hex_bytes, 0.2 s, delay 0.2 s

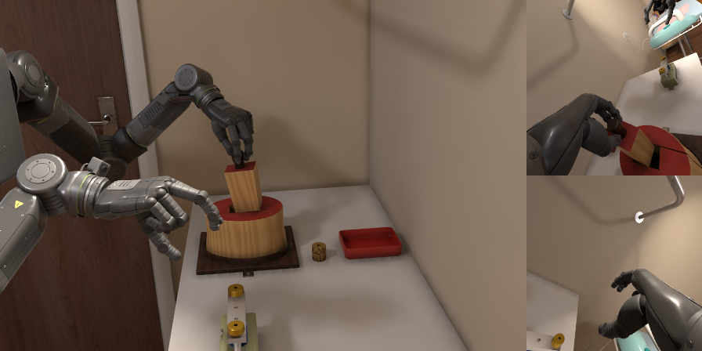R -123 373 767, 63 77 -12, 75 -64 -14, 70, tips 15 4 125, 23 89 126, 6 89 125, -10 40 66, -22 39 59. L -80 416 1246, 24 94 -23, -59 33 74, 16, tips 9 -30 123, 26 -60 125, 5 -61 125, -10 -43 56, -22 -42 50. Base. Camera 653, -2 35 94, 100 6 0

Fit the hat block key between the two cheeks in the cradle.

80080080080080080044A80080080080080080080080080080080080080080080080A81681D7DC8367EFFE18008008007FF8148008077F380A800800800800800800800800800
